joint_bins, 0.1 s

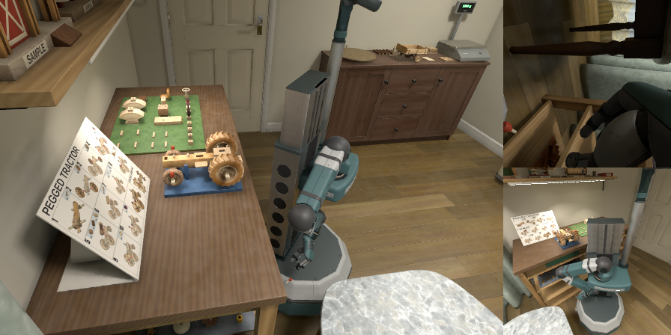R joints 90 103 133 -110 -57, 40 -222 385, -50 -45 -74, 67 -74 0, 12, tips 15 28 124, 15 67 125, 6 44 74. Torso joints 408. Base. Camera 259 -1095 1560, -38 71 -59, 87 50 4

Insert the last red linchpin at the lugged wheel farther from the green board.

128 128 128 128 128 33 128 128 128 128 128 128 128 128 128 121 128 128 128
